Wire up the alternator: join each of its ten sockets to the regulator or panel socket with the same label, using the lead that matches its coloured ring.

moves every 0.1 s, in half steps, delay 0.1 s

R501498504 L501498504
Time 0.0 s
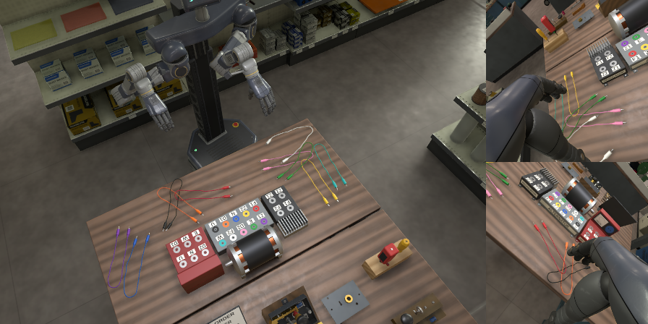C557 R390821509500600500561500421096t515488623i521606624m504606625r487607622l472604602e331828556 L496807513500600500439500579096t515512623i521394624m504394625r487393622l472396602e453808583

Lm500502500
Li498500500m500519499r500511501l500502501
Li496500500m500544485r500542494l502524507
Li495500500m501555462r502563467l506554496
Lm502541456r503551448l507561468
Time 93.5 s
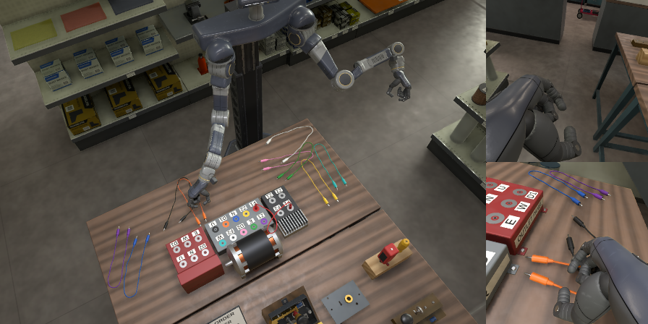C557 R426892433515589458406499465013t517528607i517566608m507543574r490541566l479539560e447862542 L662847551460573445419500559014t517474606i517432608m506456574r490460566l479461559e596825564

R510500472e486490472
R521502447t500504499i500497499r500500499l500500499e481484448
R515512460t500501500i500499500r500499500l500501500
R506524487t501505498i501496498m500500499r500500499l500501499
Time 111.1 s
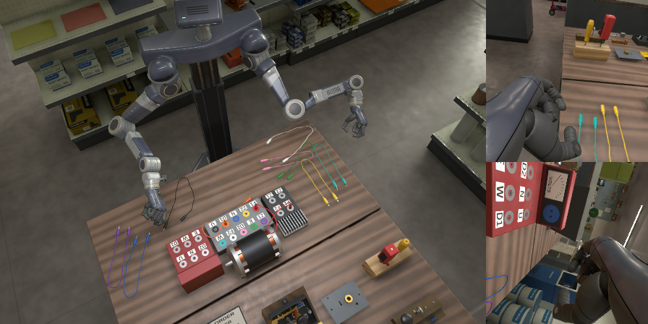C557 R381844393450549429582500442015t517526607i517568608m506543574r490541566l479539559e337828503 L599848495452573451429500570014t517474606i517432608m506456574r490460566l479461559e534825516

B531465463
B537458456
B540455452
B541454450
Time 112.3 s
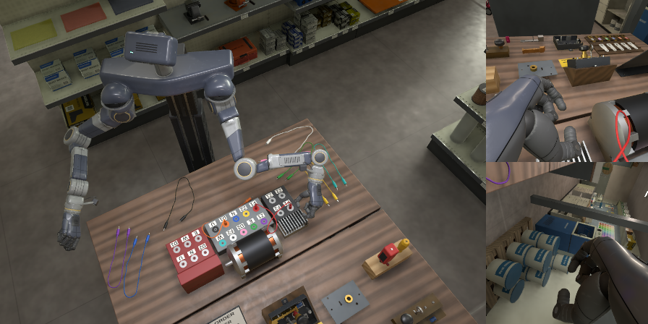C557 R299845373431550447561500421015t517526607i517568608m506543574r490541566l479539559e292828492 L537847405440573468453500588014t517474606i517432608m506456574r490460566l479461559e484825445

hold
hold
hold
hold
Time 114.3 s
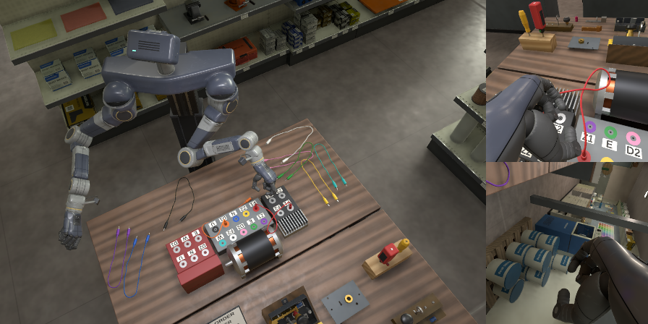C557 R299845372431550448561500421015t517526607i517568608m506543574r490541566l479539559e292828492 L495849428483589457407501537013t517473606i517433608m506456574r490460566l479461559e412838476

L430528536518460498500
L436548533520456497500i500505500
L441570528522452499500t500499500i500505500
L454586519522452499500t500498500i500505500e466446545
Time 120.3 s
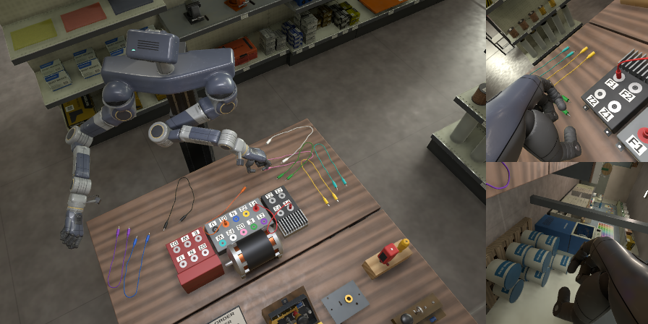C557 R303846374431550447561500421013t517528606i517566608m506543574r490541566l478539560e294831492 L501849453502598478401499485014t517474606i517432608m506456574r490460566l479461559e398814472

R584502541507498491500 L616496466488538498500
R600502549512498486500 L614500466488538498500
R608504551516496482500e513514478 L614500466486538500500
R610504553517496479500e514510472 L612500466486540502500e672508427
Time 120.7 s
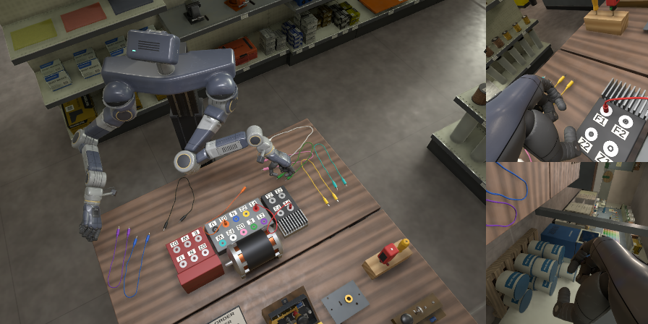C557 R324847384438561450563500422013t517527606i517567608m506543574r490541566l478539560e297835491 L525848445496595470401500512014t517474606i517432608m506456574r490460566l479461559e431821445

R610504553517496479500e519512465 L612502464488540502500e665496453
R610504551517496479500e524514458 L612502462486538504500e658488474
R610506551519496479500e528516454 L610502462486538504500e652482491
R610504551519494479500e533514449 L602502465487538506500e640476505
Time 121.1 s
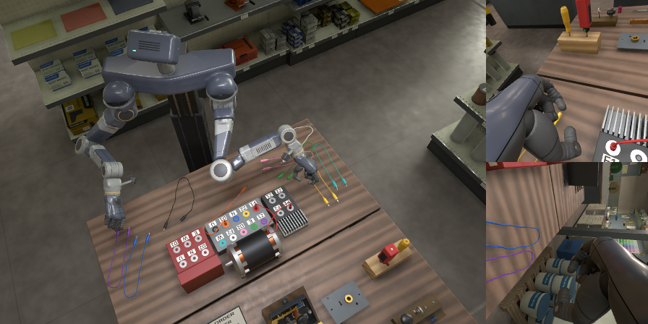C557 R348849395451576457565500424013t517527606i517567608m506543574r490541566l478539560e302838483 L549848436484592465409500541014t517474606i517432608m506456574r490460566l479461559e467819438

R610506551517494479500e539514446 L590502467489536506500e624474517
R608506551518496481500e543514446 L571500474491530505500
R606506552518496481500e549512445 L548500481492522503500
R606506552519496479500e553512446 L521500489
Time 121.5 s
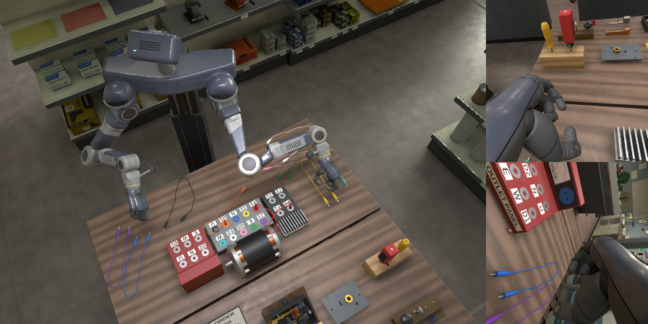C557 R373851406464587466568500427013t517527606i517567608m506543574r490541566l478539560e311842471 L565848431473589464420500560014t517474606i517432608m506456574r490460566l479461559e489814442

R606506550519496479500 L504500497498502500500
R606506550520494481500
R606508552518494481500
R606508552518496481500e565504463
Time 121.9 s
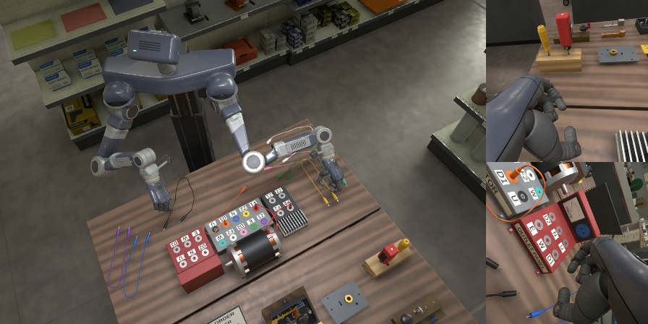C557 R401853418480596480571500430013t517527606i517567608m506543574r490541566l478539560e325844461 L566848430473589464421500561014t517474606i517432608m506456574r490460566l479461559e490814442

R608506551520496481500e566502465
R608506549520494481500e567502470
R606508550520494481500e565502477
R606508550520494481500e566502481
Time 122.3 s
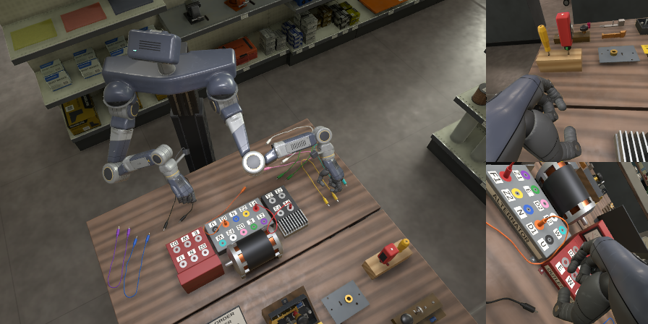C557 R422855428492599493573501432013t517527606i517567608m506543574r490541566l478539560e340844454 L566848430472589464421500561014t517474606i517432608m506456574r490460566l479461559e490814442

R606508552519496479500e567500487
R606510552520496481500
R606516548520494481500
R601532546520494481500
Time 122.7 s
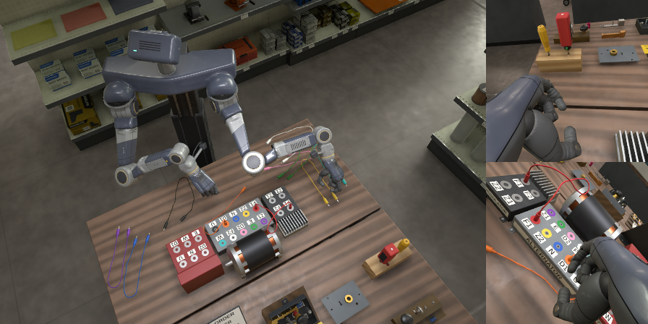C557 R447858439506600508576501435013t517527606i517567608m506543574r490541566l478539560e355844451 L566848430472589464421500561014t517474606i517432608m506456574r490460566l479461559e490814442

R591554544520496481500
R573578534520496481500e515526532
R556596526520496481500e499530538
R537602517520496481500e488530542
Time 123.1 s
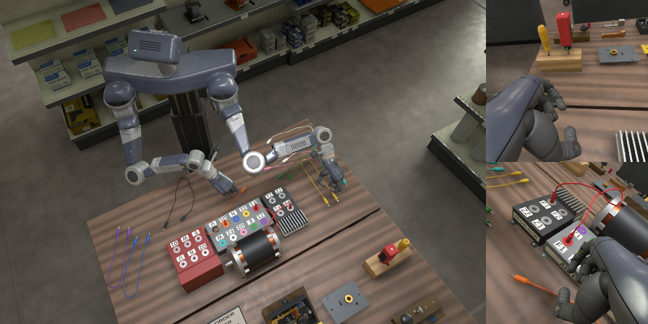C557 R465873447517596524578501438013t517527606i517567608m506543574r490541566l478539560e360849457 L566848430472589464421500561014t517474606i517432608m506456574r490460566l479461559e490814442

R521596509520496481500
R510578503514496486500
R504556501510498488500
R500528500
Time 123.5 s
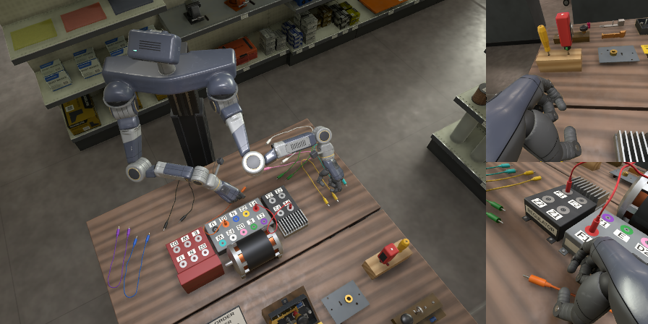C557 R469890449526590536580500440013t517527606i517567608m506543574r490541566l478539560e358853464 L566848430472589464421500561014t517474606i517432608m506456574r490460566l479461559e490814442

R498508500
hold
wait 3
L496496503
L494494503
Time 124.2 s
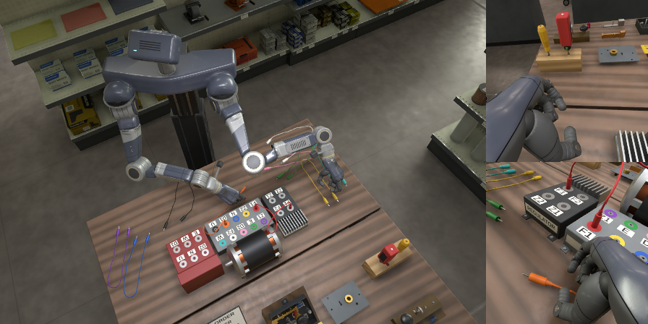C557 R469891449527589536580500440013t517527606i517567608m506543574r490541566l478539560e358854464 L566848430472589464421500561014t517474606i517432608m506456574r490460566l479461559e490814442

hold
hold
hold
R521504531t500501500i500499500
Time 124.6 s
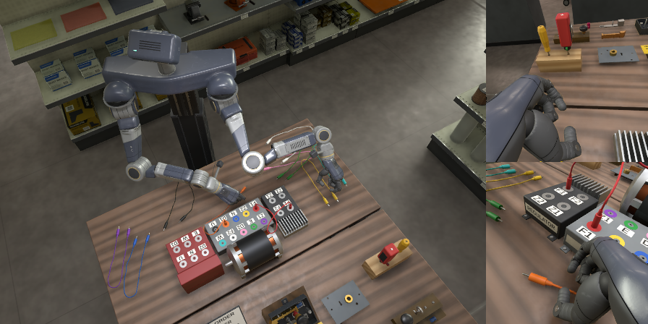C557 R469891449527589536580500440013t517527606i517567608m506543574r490541566l478539560e358854464 L565848430472589464421500561014t517474606i517432608m506456574r490460566l479461559e489814442

R538510557500498500500t500505498i500495498m500500498r500500498l501501498
R528520544t500502499i500498499m500500499r500500499l501500499
R508526515t501506498i501494498m500500498r500500498l500500498
R496530503t500499501i500501501m500500501r500500501l500500501
